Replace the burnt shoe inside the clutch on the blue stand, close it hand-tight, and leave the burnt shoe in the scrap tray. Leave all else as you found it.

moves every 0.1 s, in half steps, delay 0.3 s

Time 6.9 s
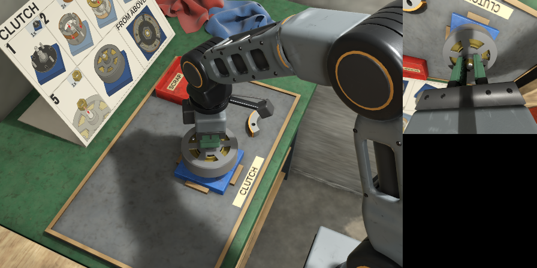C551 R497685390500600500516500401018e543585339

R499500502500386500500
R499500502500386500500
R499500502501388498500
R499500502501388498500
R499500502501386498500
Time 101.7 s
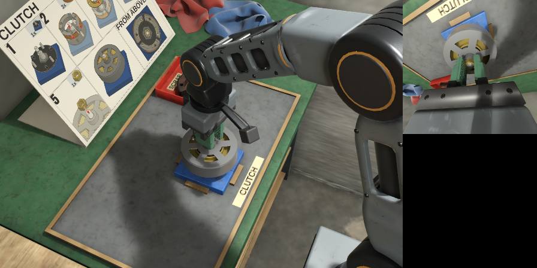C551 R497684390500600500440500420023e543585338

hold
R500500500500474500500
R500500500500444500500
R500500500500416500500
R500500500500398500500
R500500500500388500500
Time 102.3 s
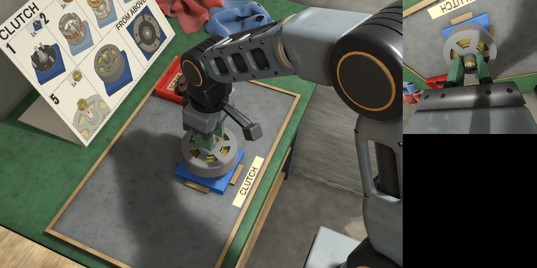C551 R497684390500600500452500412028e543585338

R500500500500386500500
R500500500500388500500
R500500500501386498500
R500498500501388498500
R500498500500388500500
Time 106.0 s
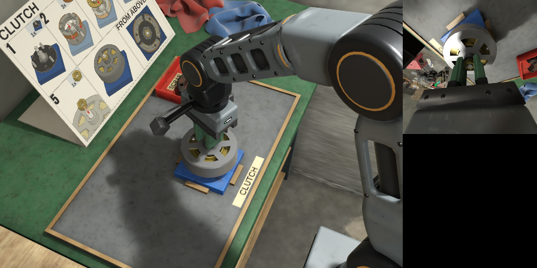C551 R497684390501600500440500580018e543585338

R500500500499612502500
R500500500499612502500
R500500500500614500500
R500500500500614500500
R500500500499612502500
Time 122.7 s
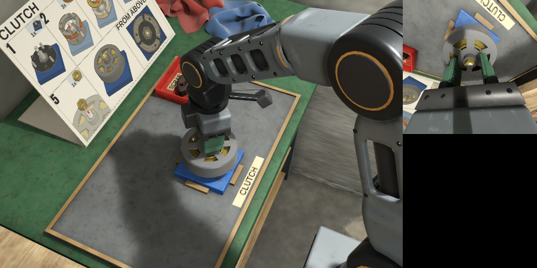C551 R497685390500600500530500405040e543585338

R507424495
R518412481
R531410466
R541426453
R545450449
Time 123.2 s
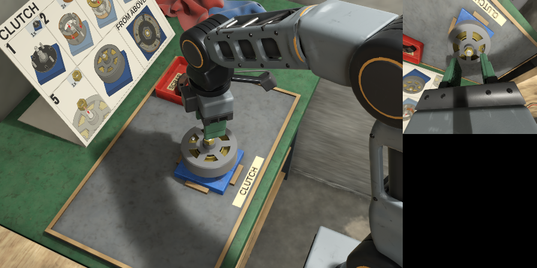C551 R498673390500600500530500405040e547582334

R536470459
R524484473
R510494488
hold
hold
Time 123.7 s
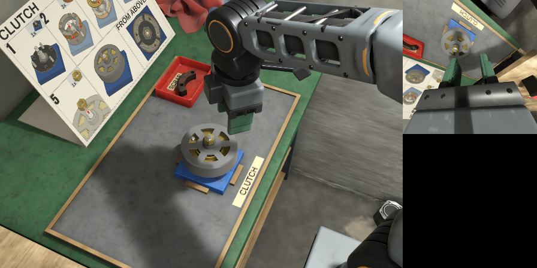C551 R508655378500600500530501405040e561579318

hold
hold
hold
hold
hold
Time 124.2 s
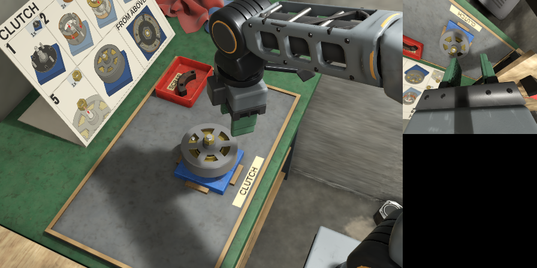C551 R509655377500600500530500405040e562579316

hold
hold
hold
hold
hold
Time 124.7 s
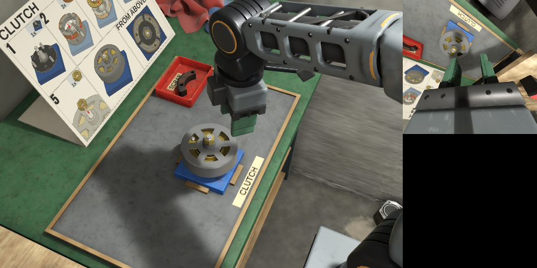C551 R509655377500600500530500405040e562579316

done
